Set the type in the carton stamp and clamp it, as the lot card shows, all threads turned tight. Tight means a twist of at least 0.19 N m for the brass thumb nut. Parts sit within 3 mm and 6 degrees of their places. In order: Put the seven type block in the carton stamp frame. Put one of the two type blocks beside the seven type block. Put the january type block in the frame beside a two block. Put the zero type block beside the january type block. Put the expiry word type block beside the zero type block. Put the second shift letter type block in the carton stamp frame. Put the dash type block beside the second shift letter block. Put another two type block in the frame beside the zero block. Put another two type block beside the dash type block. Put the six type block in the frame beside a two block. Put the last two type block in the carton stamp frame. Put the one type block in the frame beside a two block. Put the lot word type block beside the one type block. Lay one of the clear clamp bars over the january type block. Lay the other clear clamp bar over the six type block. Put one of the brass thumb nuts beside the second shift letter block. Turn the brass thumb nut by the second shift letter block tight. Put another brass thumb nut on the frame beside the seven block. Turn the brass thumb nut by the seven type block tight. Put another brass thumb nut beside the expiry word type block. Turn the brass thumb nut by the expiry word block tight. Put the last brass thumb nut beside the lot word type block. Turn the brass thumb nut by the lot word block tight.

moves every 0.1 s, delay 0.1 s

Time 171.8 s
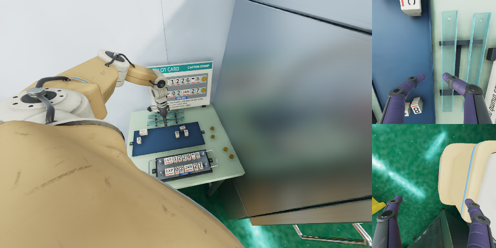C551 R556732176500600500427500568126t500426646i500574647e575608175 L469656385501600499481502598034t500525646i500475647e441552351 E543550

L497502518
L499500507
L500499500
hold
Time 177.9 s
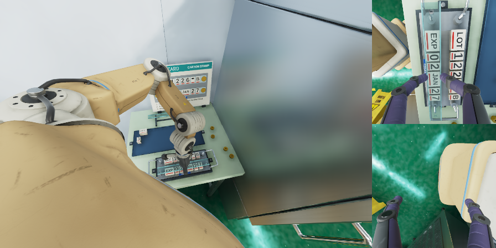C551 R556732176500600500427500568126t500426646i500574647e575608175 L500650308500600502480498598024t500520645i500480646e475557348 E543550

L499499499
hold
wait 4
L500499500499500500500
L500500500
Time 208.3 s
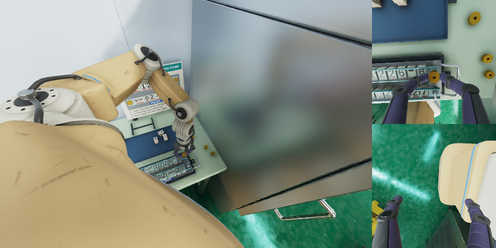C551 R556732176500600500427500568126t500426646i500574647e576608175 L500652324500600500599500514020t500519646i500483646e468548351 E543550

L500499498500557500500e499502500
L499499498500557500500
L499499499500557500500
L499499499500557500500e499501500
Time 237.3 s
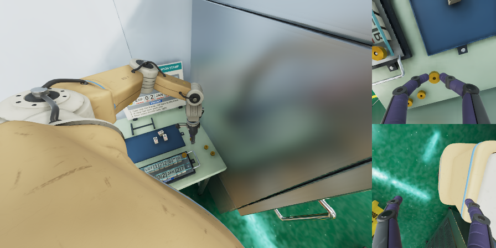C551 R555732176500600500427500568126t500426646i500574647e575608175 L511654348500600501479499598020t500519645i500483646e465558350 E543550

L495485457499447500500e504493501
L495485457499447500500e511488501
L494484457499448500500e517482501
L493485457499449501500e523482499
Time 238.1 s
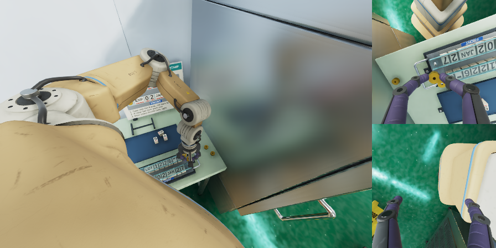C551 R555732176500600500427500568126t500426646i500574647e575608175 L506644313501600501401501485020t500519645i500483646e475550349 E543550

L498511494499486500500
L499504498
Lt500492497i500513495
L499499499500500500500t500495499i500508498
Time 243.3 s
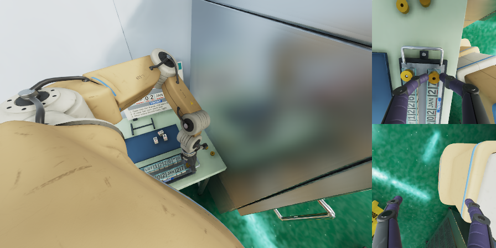C551 R555732176500600500427500568126t500426646i500574647e575608175 L506652311500600500536500407020t500518646i500482647e481550346 E543550

L498500498500558501500t500497499i500504499
L498499499500550501500t500501500i500499500
L498500499500509500500t500503500i500497500
L498500500500465500500t500504500i500496500
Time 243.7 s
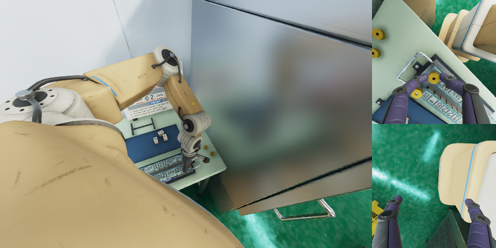C551 R555732176500600500427500568126t500426646i500574647e575608176 L506652310500600500454500411022t500520646i500481647e484548346 E543550

L499499500500445500500e495505502
L499499499500442500500t500501500i500498500
L499499499500442500500t500501500
L499499500500441500500
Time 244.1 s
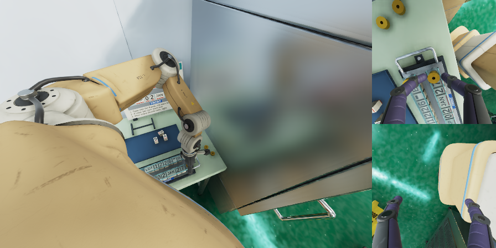C551 R556732176500600500427500568126t500426646i500574647e575608175 L506653310500600500521500402029t500523646i500478647e482550346 E543550

L499499499501441500500
L499499500501441500500e498505500
L500499499500442500500
L500499499500442500500
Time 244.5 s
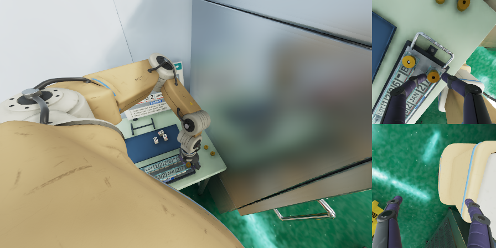C551 R555732176500600500427500568126t500426646i500574647e576608175 L506652310500600500594500465030t500523646i500477647e479553347 E543550

L499499499501441500500
L498499499501440500500
L499499500500440500500e496505500
L500499500500441500500
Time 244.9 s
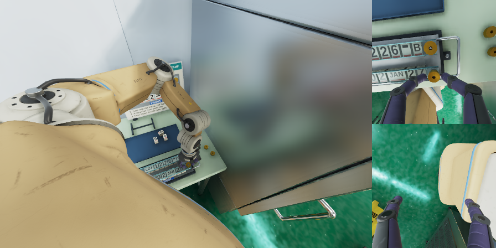C551 R555732176500600500427500568126t500426646i500574647e576608175 L506652310500600500591500541030t500524646i500477647e477556347 E543550

L499499499500442500500
L499499499500441500500
L499499499500441500500
L499499499501441500500e500501500
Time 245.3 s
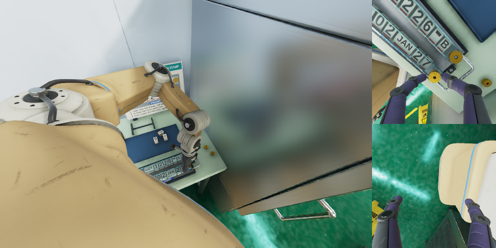C551 R555732176500600500427500568126t500426646i500574647e576608175 L506652310500600500526500597030t500524646i500477647e475559347 E543550

L499499499500442500500e504494500
L500498499500442500500
L499499499500441500500
L499499500500440500500e501498500
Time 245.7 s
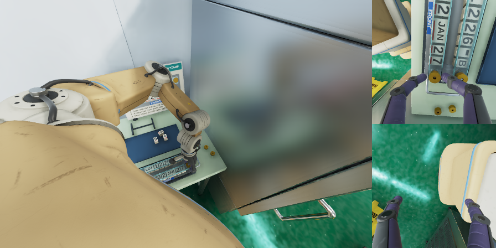C551 R555732176500600500427500568126t500426646i500574647e575608175 L506652310500600500442500581030t500524646i500477647e476559347 E543550

L499499500500440500500
L499498499500443500500t500496500i500506499e499501500
L499499499500442500500
L499499499500446500500t500496501i500506500
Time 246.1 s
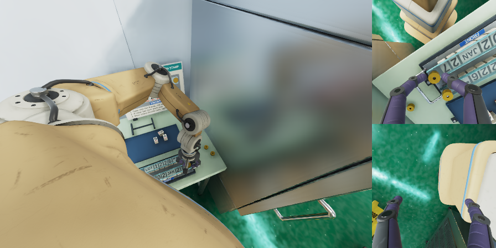C551 R555732176500600500427500568126t500426646i500574647e575608175 L505652310500600500400500504029t500523646i500478647e475559347 E543550

L499499500500465500500t500501500i500501500
Lt500497499i500507498
L499499499t500492497i500513495
Lt500490496i500516493
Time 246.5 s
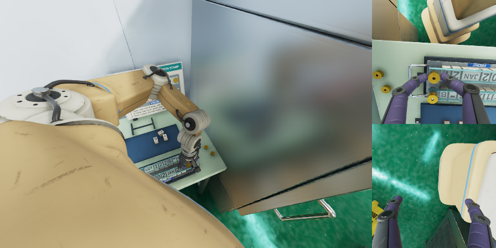C551 R555732176500600500427500568126t500426646i500574647e575608175 L506652310500600500411500454023t500521646i500481647e474561346 E543550

L499499499500504500500i500515494
L499499499500524500500t500490497i500516494e503495501
L499498499500546499500
L499498499500557499500
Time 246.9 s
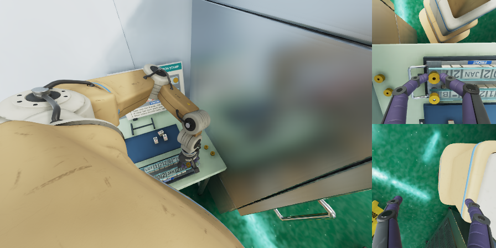C551 R555732176500600500427500568126t500426646i500574647e575608175 L506652310500600500405500468020t500519645i500482646e475561346 E543550

L499499499500558500500
L499499499500559500500e506492500
L500498499500559500500
L500498499500559500500
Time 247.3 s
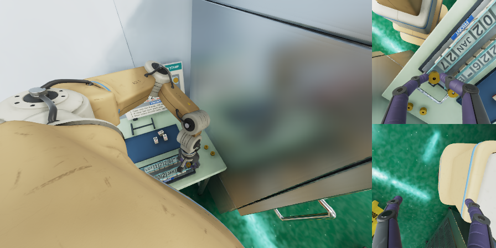C551 R555732176500600500427500568126t500426646i500574647e575608175 L505652310500600500414500551020t500519646i500483646e476558347 E543550

L500499499500558500500
L500499499500558500500e506492500
L500499499500559500500
L500499499500559500500
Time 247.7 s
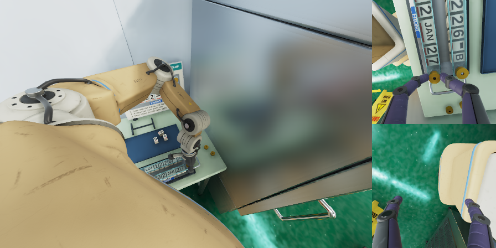C551 R556732176500600500427500568126t500426646i500574647e575608175 L505652310500600500485500599020t500519646i500483646e478555347 E543550

L500498499500558499500
L500498499500558499500e506491499
L500499499500560500500
L500499498500560500500
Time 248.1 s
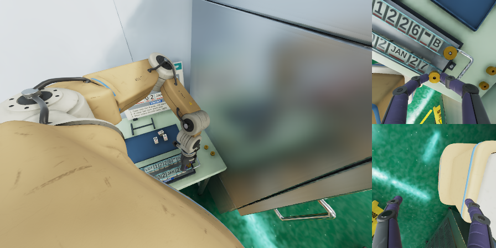C551 R556732176500600500427500568126t500426646i500574647e575608175 L506652310500600500575500566020t500519646i500483646e481551346 E543550

L500498498500559500500
L500498498500558500500e502499499
L500499498500558500500
L500499498500559500500
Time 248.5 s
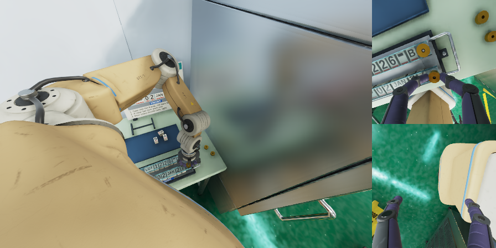C551 R556732176500600500427500568126t500426646i500574647e575608175 L505652310500600500600500495020t500519646i500483646e482550346 E543550

L500498498500559500500e500500500
L500498498499558500500
L499499498499559500500
L499499498500558500500e497504501
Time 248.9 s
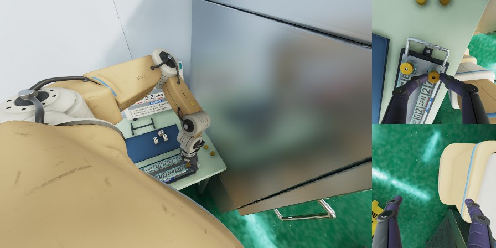C551 R555732176500600500427500568126t500426646i500574647e575608175 L506653310500600500549500413020t500518646i500482646e483549346 E543550

L499498498500558500500t500493497i500512496
L499499499500558500500t500498499i500504499
L499499499500551500500t500501500i500499500
L499498499500509500500t500503500i500497500
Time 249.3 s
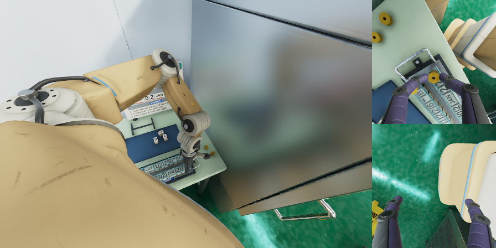C551 R555732176500600500427500568126t500426646i500574647e575608175 L505653310500600500475500403020t500518646i500481647e483550346 E543550

L499499499500465500500t500504500i500497500
L499499499500445500500
L499499500500442500500
L499499500500441499500t500501500i500499500
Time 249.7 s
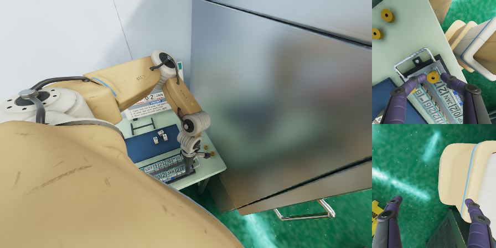C551 R555732176500600500427500568126t500426646i500574647e575608175 L505652310500600500513500401028t500522646i500478647e481552347 E543550

L499499500500440499500
L499499499500442500500e497505500
L500499499500441500500
L500499499500442500500
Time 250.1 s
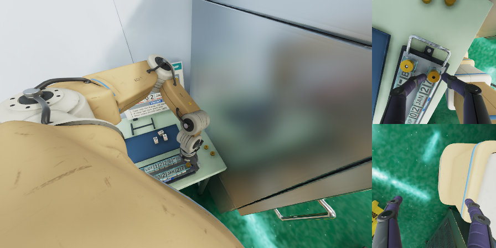C551 R555732176500600500427500568126t500426646i500574647e575608175 L505652310500600500580500440029t500523646i500477647e479554347 E543550

L499499500500442500500
L499499500500442500500t500501500
L499499499500440500500e498505499
L499499499500441501500
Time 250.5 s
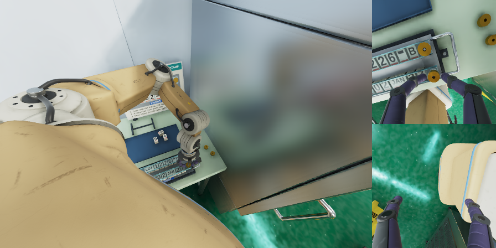C551 R556732176500600500427500568126t500426646i500574647e575608175 L506652310500600500594500534030t500524646i500477647e476558347 E543550

L499499499500442501500
L499499500500440500500
L499499499500441500500e499501500
L499499499500442500500e504495500
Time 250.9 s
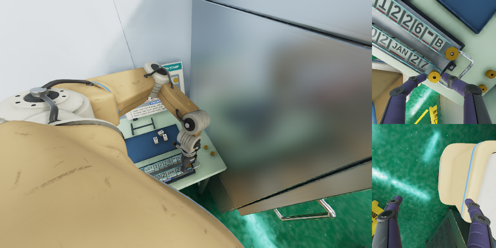C551 R555732176500600500427500568126t500426646i500574647e575608175 L505653310500600500542500591031t500524646i500477647e475560347 E543550

L500498499501442500500
L500499499500442500500
L499499499500441500500e501499500
L499499500500441500500e503494501
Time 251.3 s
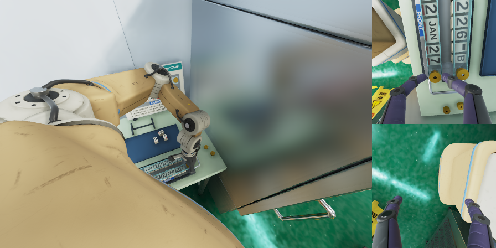C551 R555732176500600500427500568126t500426646i500574647e575608175 L505653310500600500447500585031t500524646i500477647e475560347 E543550

L500499500500442500500
L499499500500442500500
L499499499500440500500t500496500i500506500e501499500
L499498499500440500500
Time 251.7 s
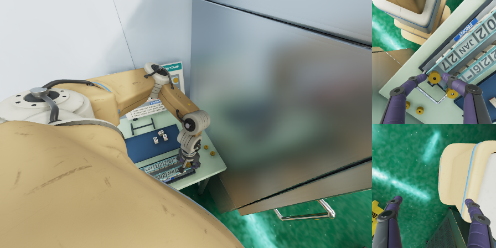C551 R555732176500600500427500568126t500426646i500574647e575608175 L505653310500600500403500524031t500524646i500477647e475560347 E543550

L499498499500445500500t500496500i500506500e499501500
L499499499500466500500t500500501i500502499
L499499500t500497499i500508497
Lt500493497i500513495
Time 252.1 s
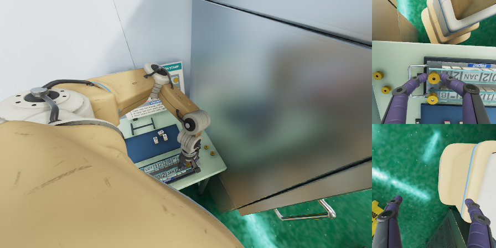C551 R555732176500600500427500568126t500426646i500574647e575608175 L506652310500600500412500452023t500520646i500480647e475560347 E543550

hold
L498499499500504500500t500493498i500513496
L498499499500524500500i500513495
L499499500500547500500t500493498i500515495
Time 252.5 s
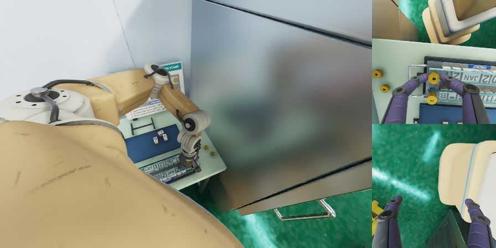C551 R555732176500600500427500568126t500426646i500574647e575608175 L506653310500600500412500453021t500519645i500482647e475560347 E543550

L499499500500558500500t500492497i500517494e504493501
L499498500500558500500t500491497
L499498500500558500500
L499499500500559499500e504491501
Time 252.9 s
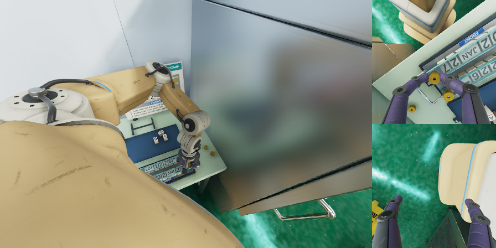C551 R555732176500600500427500568126t500426646i500574647e575608175 L505653310499600500408500540020t500519646i500483646e477558347 E543550

L500499500500558499500
L500499500500559500500
L501499500500559500500
L501498500500558500500
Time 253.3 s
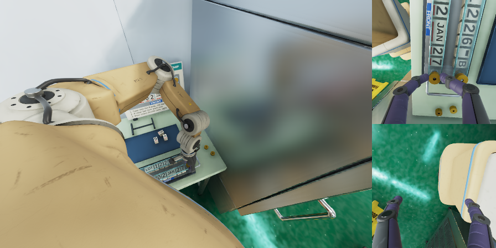C551 R556732176500600500427500568126t500426646i500574647e575608175 L505653310500600500474500596020t500519646i500483646e479554347 E543550

L501498499500558500500e507492499
L501499499500559499500
L501499498500558499500e507491499
L501499498500558500500
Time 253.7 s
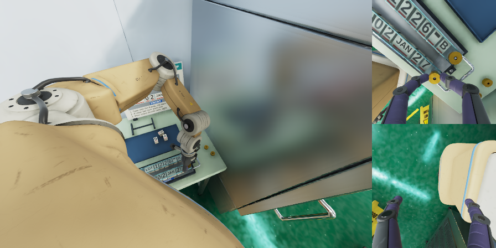C551 R556732176500600500427500568126t500426646i500574647e575608175 L505653310500600500549500587020t500519646i500483646e480552347 E543550

L501498498500560500500
L501498497500559500500e499501501
L501499497499558500500
L500499497499559500500
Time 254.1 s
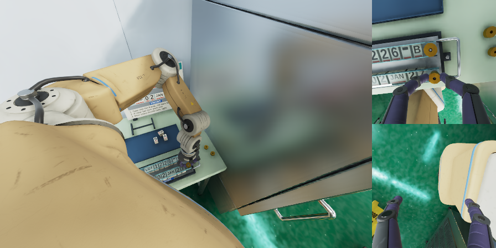C551 R556732176500600500427500568126t500426646i500574647e575608175 L505653311500600501598500518020t500519646i500483646e482550346 E543550

L500499497500559500500e500502500
L500499496500560500500
L500499497499558500500
L499499497499559500500e498501501
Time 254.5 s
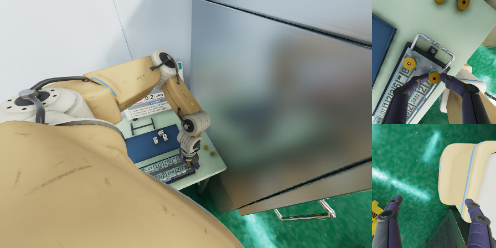C551 R555732176500600500427500568126t500426646i500574647e575608175 L506653310500600501568501426020t500519646i500483647e483549346 E543550

L499499497499558500500
L498499497500558500500t500493497i500513495
L498499497500559500500t500498499i500504498
L498499498499552500500t500501500i500499500
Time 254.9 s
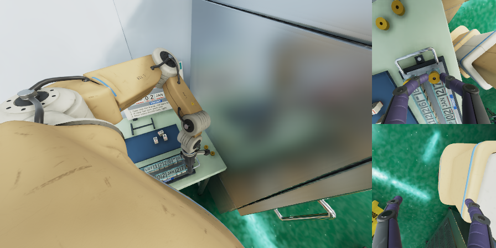C551 R555732176500600500427500568126t500426646i500574647e575608175 L506653310500600501498501400020t500519646i500482647e483549346 E543550

L498499498499509500500t500504500i500497500
L498499499500466500500t500505500i500497500
L499499499500445500500t500503500
L499499500500441500500e495506501
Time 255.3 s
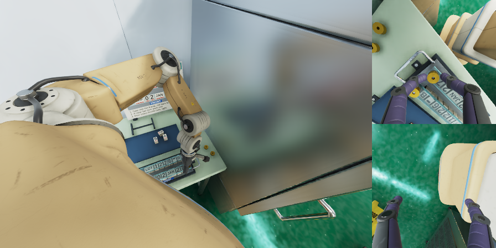C551 R555732176500600500427500568126t500426646i500574647e575608175 L505653310500600500480500402027t500522646i500478647e483549346 E543550

L500499500500441500500
L500499499500442500500i500499500
L499499499500441500500
L499499500501441500500
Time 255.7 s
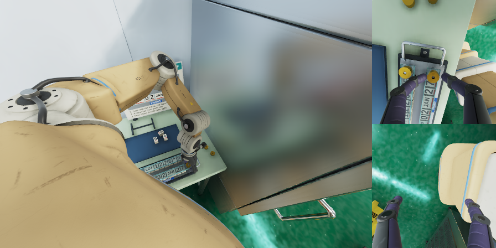C551 R555732176500600500427500568126t500426646i500574647e575608175 L506653310500600500572500431030t500523646i500477647e479553347 E543550

L499499499501442500500e498505500
L499499499500442500500
L499499499500441500500
L500499500500441500500
